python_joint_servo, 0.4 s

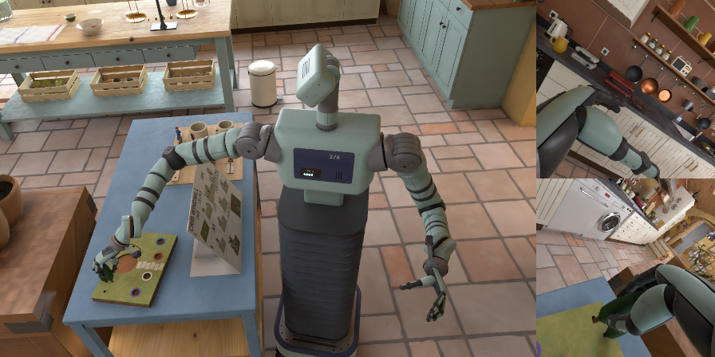R joints -1 74 -9 80 46 -57 84, 395 -688 980, 11 -15 -98, 58 -79 19, 21, tips 13 22 105, 18 55 105, 4 55 105. L joints -11 26 11 130 52 -37 86, 428 288 1144, 65 -76 -10, -76 -65 -2, 81, tips 13 10 103, 18 -89 104, 3 -89 105. Torso joints 379. Base. Camera 1043 86 2134, -70 -20 -68, -21 98 -6
right.servo_j([-0.021, 1.290, -0.163, 1.402, 0.794, -1.000, 1.462])
right.gripper.move(0.021)
right.move_thumb(0.013, 0.022, 0.105)
right.move_index(0.018, 0.055, 0.105)
right.move_middle(0.004, 0.055, 0.105)
left.servo_j([-0.198, 0.456, 0.189, 2.271, 0.908, -0.651, 1.502])
left.gripper.move(0.081)
left.move_thumb(0.013, 0.010, 0.103)
left.move_index(0.018, -0.089, 0.104)
left.move_middle(0.003, -0.089, 0.105)
torso.move(0.379)
base.move(0.000, 0.000, 0.000)

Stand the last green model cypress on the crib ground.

right.servo_j([0.194, 1.191, -0.286, 1.008, 0.878, -0.780, 1.112])
right.gripper.move(0.006)
right.move_thumb(0.014, 0.033, 0.102)
right.move_index(0.018, 0.050, 0.103)
right.move_middle(0.003, 0.050, 0.104)
left.servo_j([-0.199, 0.457, 0.189, 2.271, 0.909, -0.649, 1.501])
